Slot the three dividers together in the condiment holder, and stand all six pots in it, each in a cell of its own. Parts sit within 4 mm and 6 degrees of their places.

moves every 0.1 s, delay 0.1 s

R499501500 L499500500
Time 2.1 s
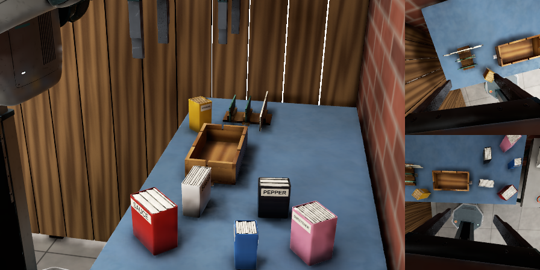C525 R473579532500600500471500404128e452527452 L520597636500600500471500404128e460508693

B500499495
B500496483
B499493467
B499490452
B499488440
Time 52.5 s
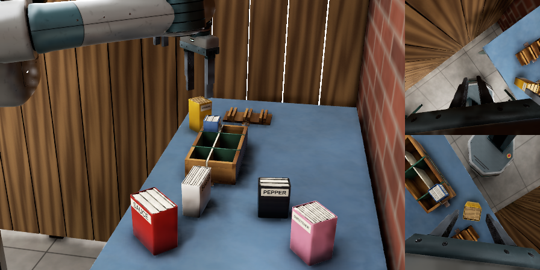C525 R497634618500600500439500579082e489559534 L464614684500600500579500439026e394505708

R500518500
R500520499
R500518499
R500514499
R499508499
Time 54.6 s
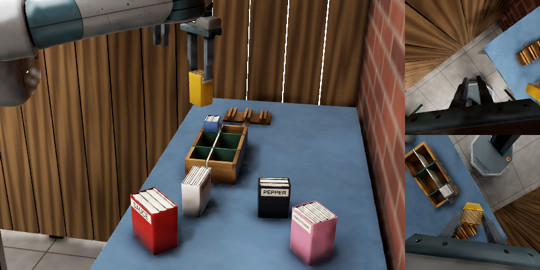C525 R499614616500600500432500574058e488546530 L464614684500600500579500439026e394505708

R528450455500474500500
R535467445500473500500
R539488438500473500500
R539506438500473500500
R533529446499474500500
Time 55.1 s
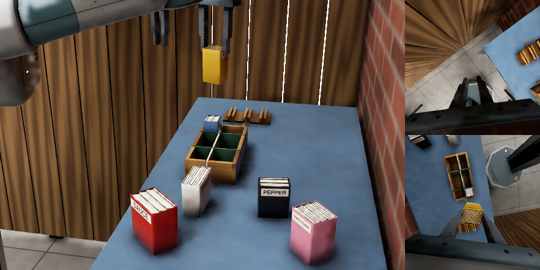C525 R512598596500600501410500544058e491542512 L464614683500600500579500439026e394505708

R525547459499477500500
R514557475499483500500
R507558487500489500500
R501549495
R499537498
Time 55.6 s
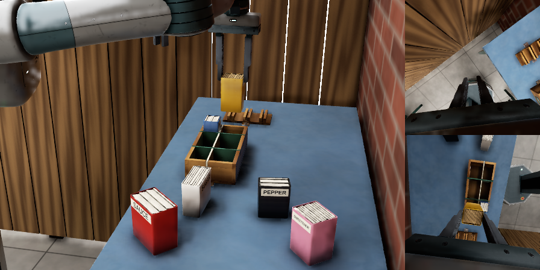C525 R521618583499600500402499519058e494555503 L464614683500600500579500439026e394505708

R499522499
hold
hold
hold
hold
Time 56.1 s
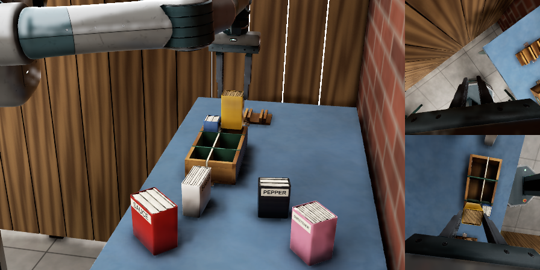C525 R521625583500600500402499518058e494558502 L464614683500600500579500439026e394505708

R499503499
R499506499
R499511499
R499516499500500499500
R499523499
R499528499
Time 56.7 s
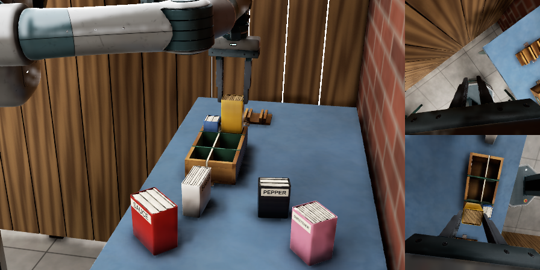C525 R521630583500600500402500518058e494561502 L464614683500600500579500439026e394505708

R499528499
R499526499
R499520499
R499514499
R499508499
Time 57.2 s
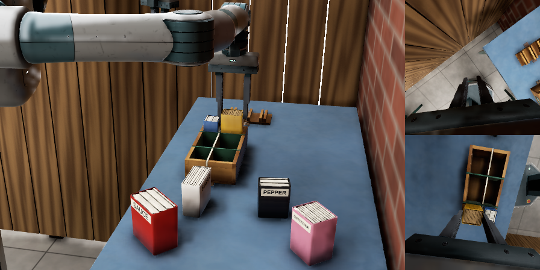C525 R521640583500600500402500518058e494567503 L464614683500600500579500439026e394505708

hold
hold
R499502499500500500510
R499502499500500500509
hold
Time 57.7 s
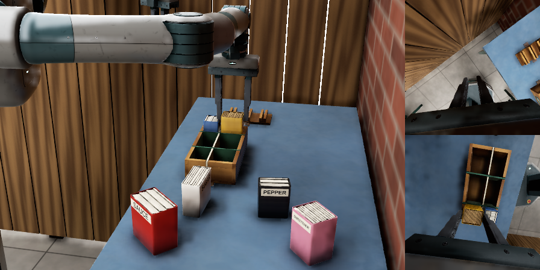C525 R521641583500600500402500518066e494567503 L464614683500600500579500439026e394505708

hold
R499497499
R499486498
R497475493
R492472473500501500500
R485478451
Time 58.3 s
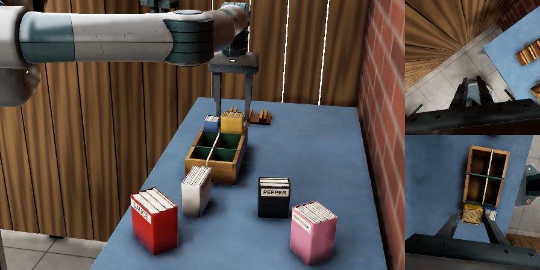C525 R521636582500600500402500518067e494564500 L464614684500600500579500439026e394505708

R480486432500502500500e492487431
R477492423500503500500
R475496420500503501500
R475498420500503501500
R474501419500503501500
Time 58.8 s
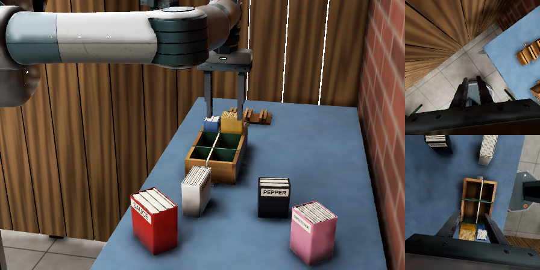C525 R513630555501600500402501521067e489560469 L464614683500600500579500439026e394506708

R475502419500503501500
R475505419500503501500
R475507421499503501500e458502430
R477511427
R480514436499502501500
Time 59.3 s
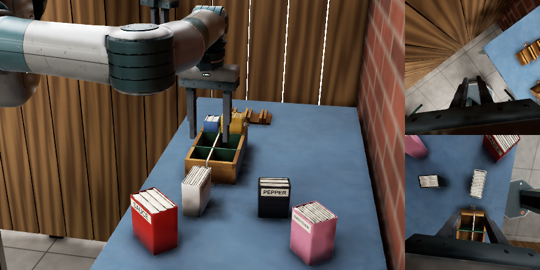C525 R503632522501600501403501525067e473562439 L464614683500600500579500439026e393506708

R485518453
R489519468
R494515483
hold
hold
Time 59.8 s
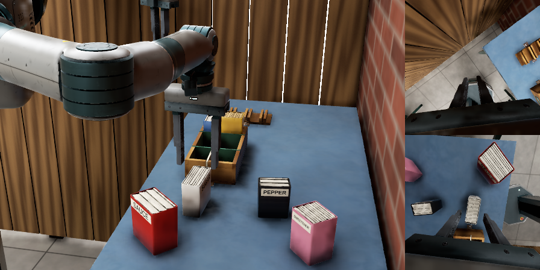C525 R499638506500600500404500526067e464565428 L464614683500600500579500439026e393506708

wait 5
R499501500
hold
hold
R499508500500501500500
R499515500
R499522500
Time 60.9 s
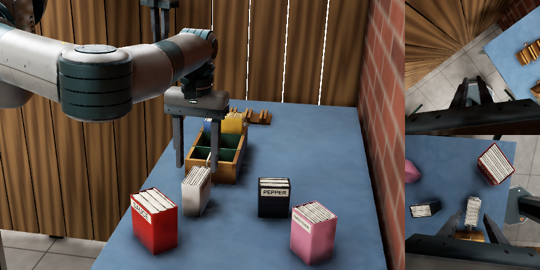C525 R499640505500600500404500527067e465566428 L464614683500600500579500439026e393506708

R499525500
R499523500
R499518500
R499511500
hold
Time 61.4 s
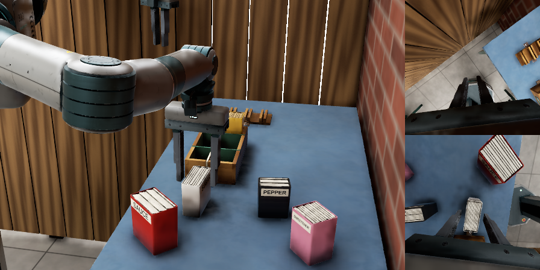C525 R499648505500600500404500527067e465570429 L464614683500600500579500439026e393506708

hold
hold
hold
R499500499500500499469
hold
hold
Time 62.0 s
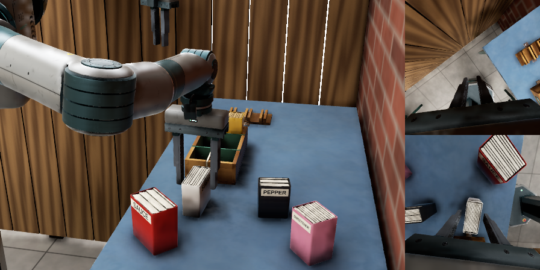C525 R499649505500600500404500527046e465571428 L464614683500600500579500439026e393506708

hold
R499493500e500494500
R499480500e500486499
R500465509
R501455523500499500500
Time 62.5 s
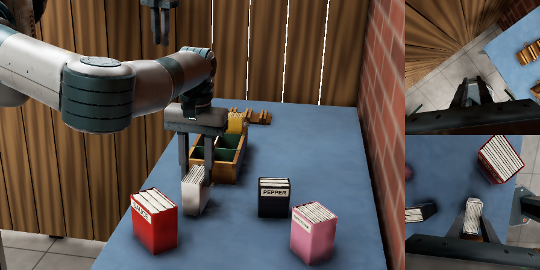C525 R499645505501600500404501527042e465567428 L464614683500600500579500439026e394506708

R503454542500498500500
R505463559500497500500
R506476571500497500500e542484559
R506487578500496500500
R506494580500496500500
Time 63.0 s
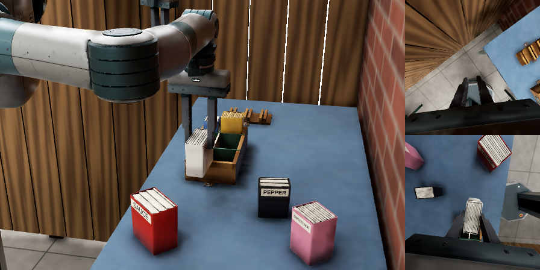C525 R501630526500600500403500524042e479560447 L464614683500600500579500439026e394506708

R506498581501496500500
R505501577501497500500
R505502570501497499500
R504505558e516499554
R503507544501498499500e511500544
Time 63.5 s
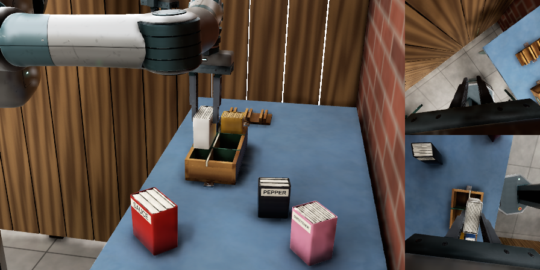C525 R503630557500600500402500519042e491560476 L464614683500600500579500439026e394506708

R501507529e506501527
Re503502514
hold
hold
hold
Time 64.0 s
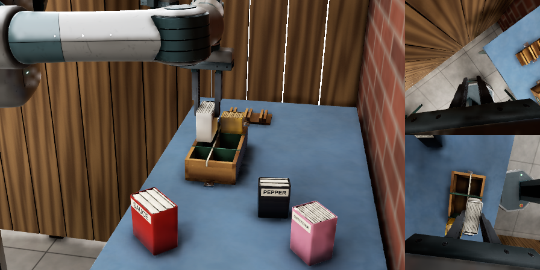C525 R504631567500600500402500518042e492560483 L464614683500600500579500439026e394505708

hold
R499503500
R499506499
R499512499
R500517499
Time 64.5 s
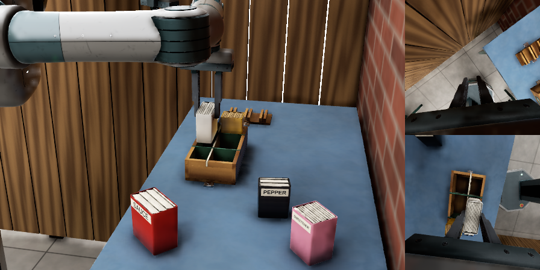C525 R504633567500600500402500518042e492561483 L464614683500600500579500439026e394505708

R499523499
R499528499
R499528499
R499525500
R499520499
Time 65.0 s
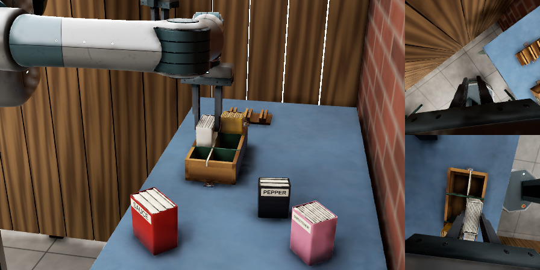C525 R504643567500600500402500518042e492568483 L464614683500600500579500439026e394505708

R499514499
R499508499
R499504499500500500500
hold
hold
R499502499500500500540
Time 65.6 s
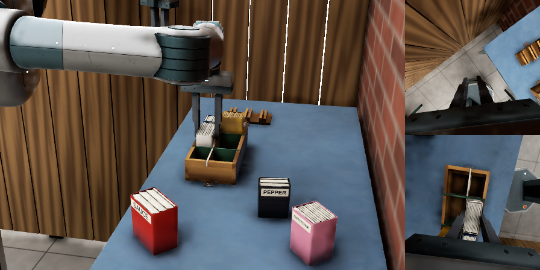C525 R504647567500600500402500518042e492570484 L464614683500600500579500439026e394505708

hold
hold
R499500500
R499493498
R498480495
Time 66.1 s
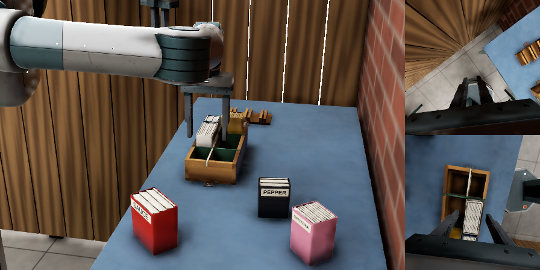C525 R504647567500600500402500518082e492570484 L464614683500600500579500439026e394505708

R495471482500497500500
R489469461500492500500
R483474440500487500500
R479482427500484500500
R477489421500481500500
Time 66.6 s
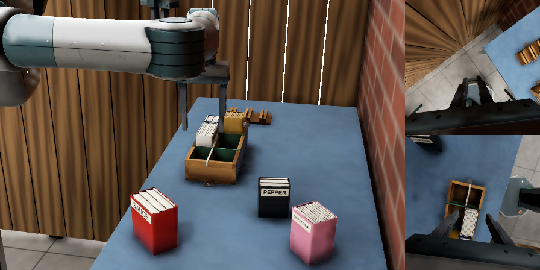C525 R500636551501600500400501506082e488563467 L464614683500600500579500439026e394506708

R476494418500480501500e463496422
R476498418499479501500e458496424
R476500417499478501500e451498424
R475501417499478501500e445500427
R475501417499478501500e439500430
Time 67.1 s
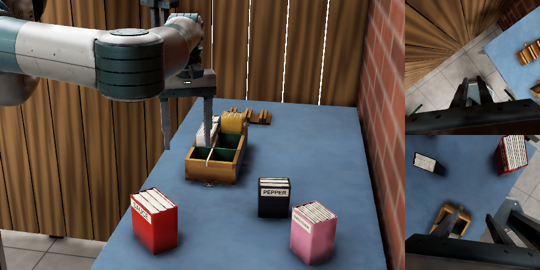C525 R491634518501600501403501477082e470562435 L464614683500600500579500439026e394505708

R476500418499478501500
R476501419499479500500
R477501423499481500500
R479501429499484500500
R482501440499488501500
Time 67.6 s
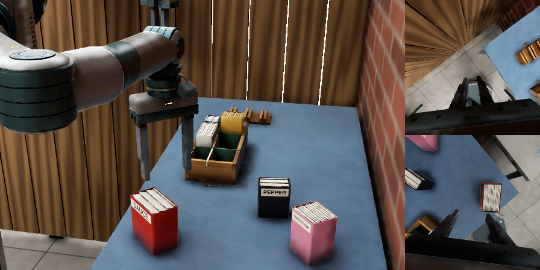C525 R482634488501600501412501452082e447563414 L464614683500600500579500439026e393506708

R485501453499491501500
R490501468
R494501483500497500500
hold
hold
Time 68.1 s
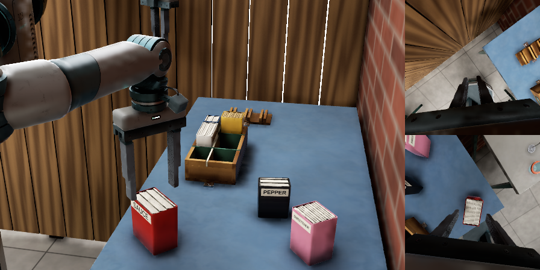C525 R478634472500600501418500443082e428565403 L464614683500600500579500439026e394506708

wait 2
R499506500
R499511500499500500500
R499517500
R500519500e504502501
R500517500e501501500
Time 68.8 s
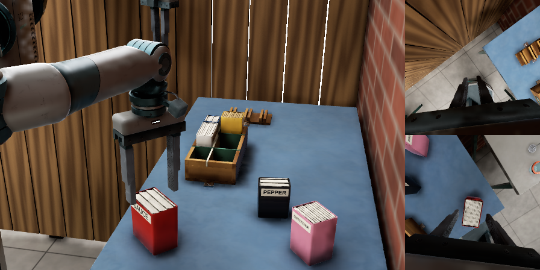C525 R478638472500600500418500443082e429566403 L464614683500600500579500439026e394506708

R499513500
R499508499
hold
hold
R499501500
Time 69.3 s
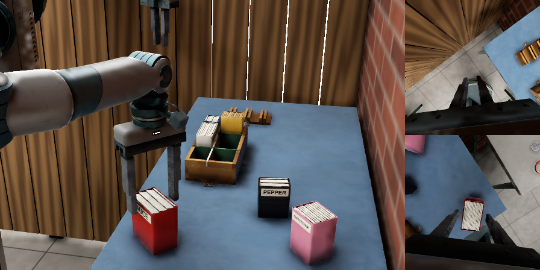C525 R478642472500600500418500443082e429566403 L464614683500600500579500439026e394505708

hold
hold
R499501500500500500470
hold
hold
hold
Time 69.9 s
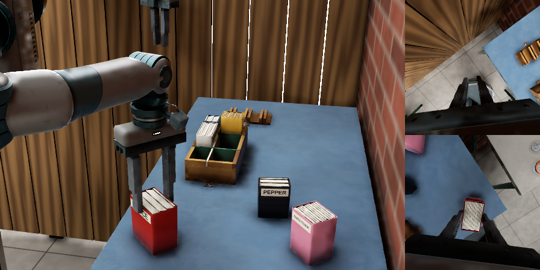C525 R478642472500600500418500443058e429566403 L464614683500600500579500439026e394505708

R499493500
R499478501
R501458505500502500500
R504439511500504500500
R508429522500507500500e524474512
R514427533500511500500
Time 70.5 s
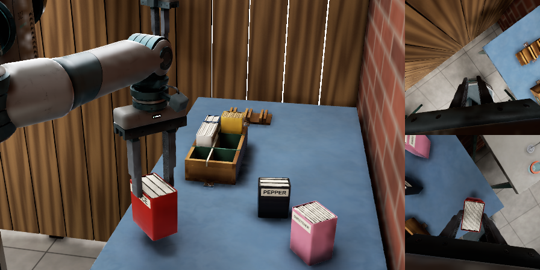C525 R479628474500600500416500445058e432562405 L464614683500600500579500439026e394505708

R520435547500514500500
R525447560500516500500
R529462570500517499500
R531475576500518499500
R533485579500519499500e564477564
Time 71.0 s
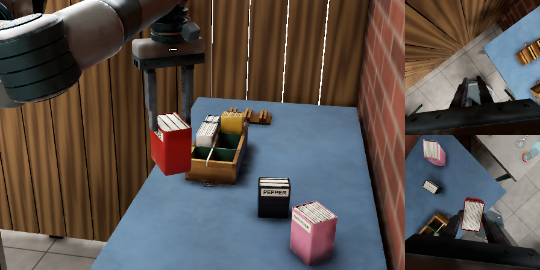C525 R488605495499600499407499464058e457549422 L464614683500600500579500439026e394506708

R533492580501520499500e558479567
R533497580501520499500e553482571
R534501581501520499500e548487573
R534504581500519499500e543491575
R534506580500518499500e538495577
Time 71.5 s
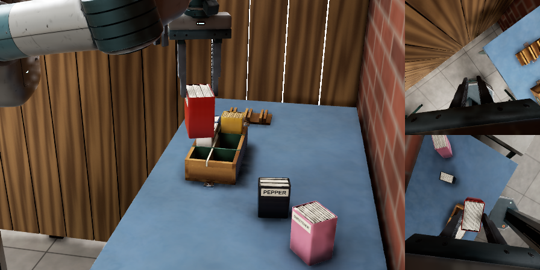C525 R502602529499600499400499491058e479542452 L464614683500600500579500439026e394505708

R534512579501517499500e533500578
R533519577501516499500
R528532565501514499500
R520545546500510499500
R512551525500507499500
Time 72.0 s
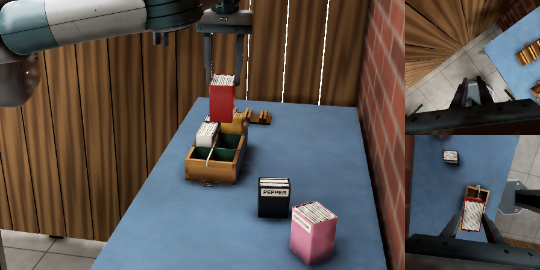C525 R515609560499600499401499514058e490545481 L464614684500600500579500439026e394506708

R505547510
R502535502501501499500
R499520499
hold
hold
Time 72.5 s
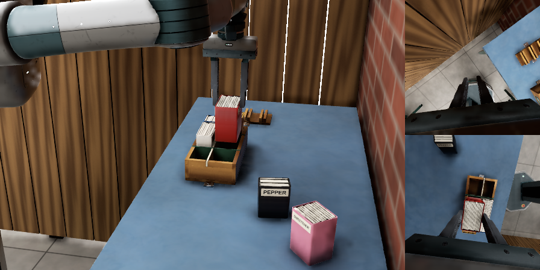C525 R518625565500600500402500518058e492553484 L464614683500600500579500439026e394506708

hold
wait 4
R499499498
hold
hold
hold
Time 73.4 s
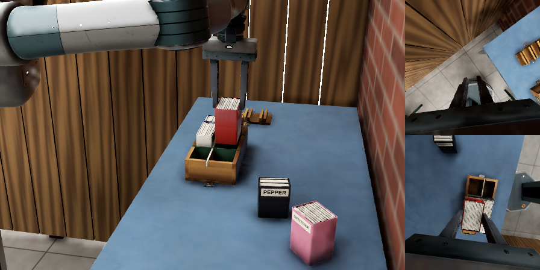C525 R518625564500600500402500518058e492553483 L464614683500600500579500439026e394506708

R499502500
R499506500
R499512500
R499517500
R499523499
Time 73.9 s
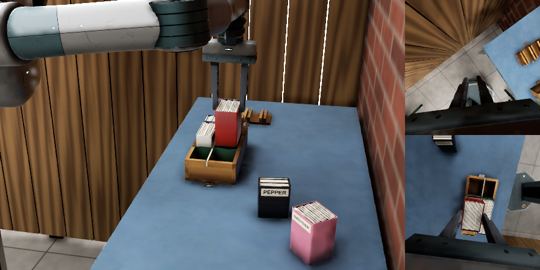C525 R518628564500600500402500518058e492555484 L464614683500600500579500439026e394506708

R499527499
R499528499
R499525499
R499519499
R499514500
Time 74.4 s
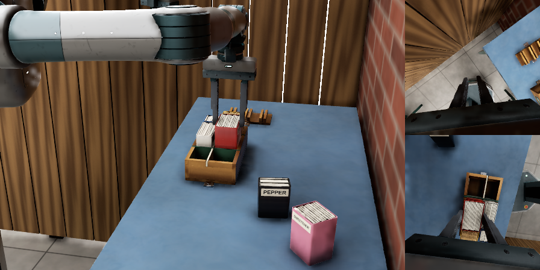C525 R518638564500600500402500518058e492561484 L464614683500600500579500439026e394506708

hold
hold
R499501499
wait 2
R499502499500500500510
R499502499500500500508
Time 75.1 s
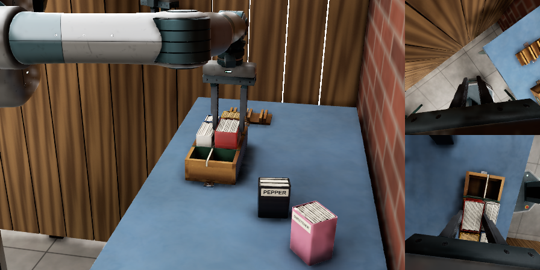C525 R518640564500600500402500518062e493562484 L464614683500600500579500439026e394506708

hold
hold
R499492499
R500478498500501500500e499484499
R505469484500508499500e496478486
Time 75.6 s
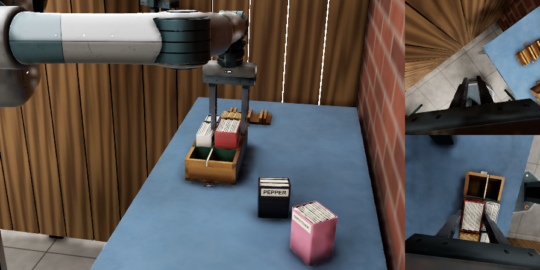C525 R518638564499600500402500518066e492561484 L464614683500600500579500439026e394506708

R513471460500521499500e492480469
R519481438500534500500e487486452
R524491424501544500500
R525497420501549500500
R526500421500552500500
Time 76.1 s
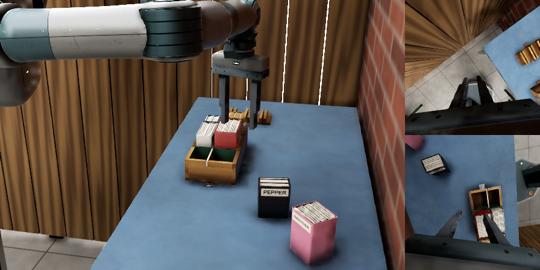C525 R526630541500600500420500560066e487555466 L464614683500600500579500439026e394505708

R525501422500552500500
R526503421499552500500
R525507423499549500500
R523512428499544500500
R518516441500535500500
